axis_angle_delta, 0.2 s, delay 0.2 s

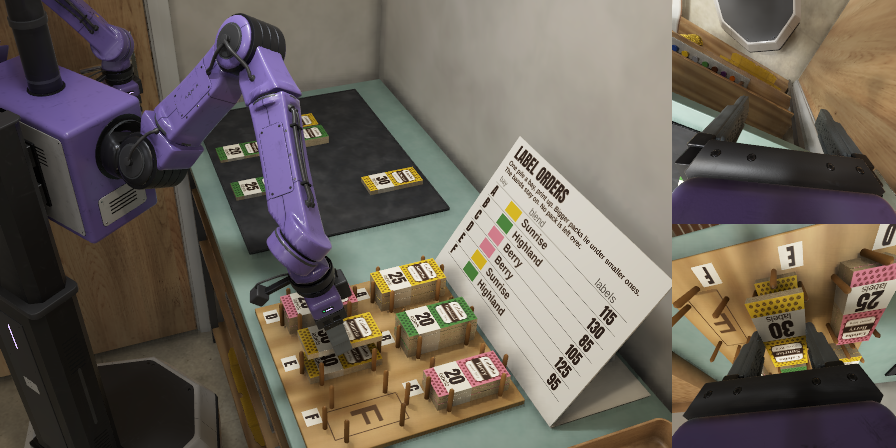R 42 -666 949, 21 -15 -97, 57 82 0, 57. L 310 130 935, 0 0 -100, 26 97 0, 94. Base. Camera -640 -1158 1831, 64 46 -62, 58 -81 0

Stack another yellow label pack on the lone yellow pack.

right position: 0.2 -0.1 -1.4; gripper: 4.7
base: 0.0 0.0 0.0
